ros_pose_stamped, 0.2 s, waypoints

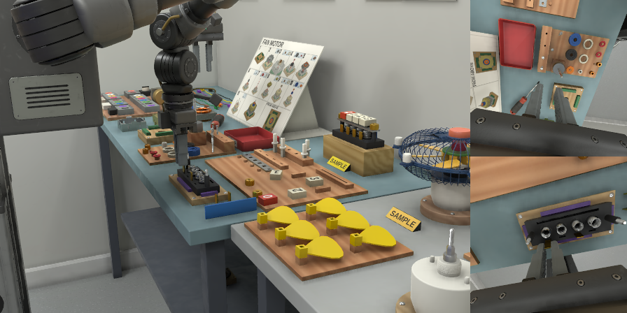R 309 28 914, -1 0 -100, 7 -100 0, 11. L 450 350 1074, 0 0 -100, -100 0 0, 21. Base. Camera 69 -1175 1274, 28 92 -28, 95 -30 -3
right_pose: {position: {x: 0.3086, y: 0.0280, z: 0.9136}, orientation: {x: -0.999, y: -0.036, z: 0.003, w: 0.001}}
right_gripper: {position: 0.0109}
left_pose: {position: {x: 0.4504, y: 0.3502, z: 1.0738}, orientation: {x: -0.706, y: 0.708, z: 0.001, w: 0.001}}
left_gripper: {position: 0.0207}
base: {forward: 0.0000, left: 0.0000, turn_left: 0.000}

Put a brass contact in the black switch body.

right_pose: {position: {x: 0.3082, y: 0.0280, z: 0.9088}, orientation: {x: -0.999, y: -0.036, z: 0.003, w: 0.000}}
right_gripper: {position: 0.0000}
left_pose: {position: {x: 0.4504, y: 0.3503, z: 1.0738}, orientation: {x: -0.706, y: 0.708, z: 0.001, w: 0.001}}
